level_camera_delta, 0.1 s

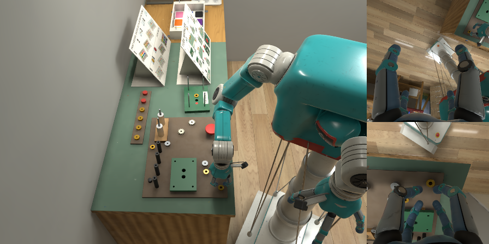R 86 1084 585, 0 100 1, -70 1 -72, 33, tips 0 -23 123, 23 0 123, 0 23 123, -23 0 123. L 276 658 263, 0 100 0, -88 0 48, 126, tips 0 73 123, 73 0 123, 0 -73 123, -73 0 123. Base. Camera 1165, -4 77 64, 100 6 0

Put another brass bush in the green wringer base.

R504512498500500500501t500499500i500500500m500500500r500500500 L500500501 B500500500
